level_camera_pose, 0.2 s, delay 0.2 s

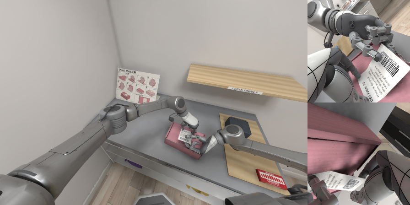R 194 570 294, -88 13 46, -27 65 -71, 7, tips 16 34 134, 17 68 134, 7 47 78, -11 43 71. L 225 592 373, 5 99 9, -88 0 47, 29, tips 13 -18 135, 16 -79 136, 7 -47 80, -11 -44 71. Base. Head -7 42. Camera 682, 0 68 74, 100 0 0
R548642324412513546473565429007t500500500i500500500m500500500r500500500 L556648343505599509412500547029t500500500i500500500m500500500r500500500 B500500500 E500500

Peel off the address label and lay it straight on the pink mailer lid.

R547642321412513545473565429009i498506501m500500503r500500501 L556650344505599509412500547024t501495500i500500501 E501500
